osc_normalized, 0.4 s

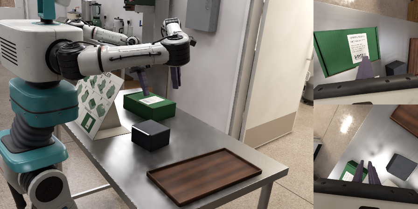R 553 -202 218, 24 1 -97, -91 -35 -23, 16. L 553 0 120, 5 -41 -91, -1 -91 41, 0. Base. Camera -358 -1054 573, 64 69 -34, 74 -66 7

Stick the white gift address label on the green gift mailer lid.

[0.000, 0.000, 0.000, 0.000, 0.000, 0.000, 0.12, 0.001, 0.123, 0.053, 0.040, -0.001, 0.002, 0.38, 0.000, 0.000, 0.000]
